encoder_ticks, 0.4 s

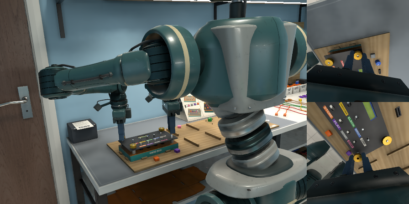R joints 73 13 -90 106 -106 91 -157, 342 25 92, -1 1 -100, 95 -33 -1, 23. L joints 79 48 -96 105 79 -79 123, 436 205 76, 0 0 -100, 90 -43 0, 23. Torso joints 415. Base. Camera -488 539 448, 86 -45 -24, -48 -88 -6
2880,2191,1021,3258,837,3078,258,23,2946,2594,961,3248,2948,1151,3450,23,415,0,0,2048

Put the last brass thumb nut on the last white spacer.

2869,2192,1006,3255,816,3062,253,0,2944,2594,960,3246,2946,1153,3450,0,415,0,0,2048
